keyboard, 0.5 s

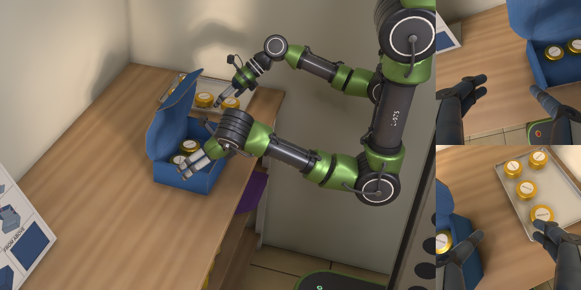R 64 987 1628, -45 84 32, 59 1 80, 82, tips 0 -50 145, 12 49 147, -12 49 147. L -26 932 1192, -58 79 20, 57 21 80, 71, tips 0 45 145, 12 -44 147, -12 -44 146. Base. Camera 1094, 2 59 81, 100 -4 0

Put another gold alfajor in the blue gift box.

R> d14 f31 w71 k5 e18 l5
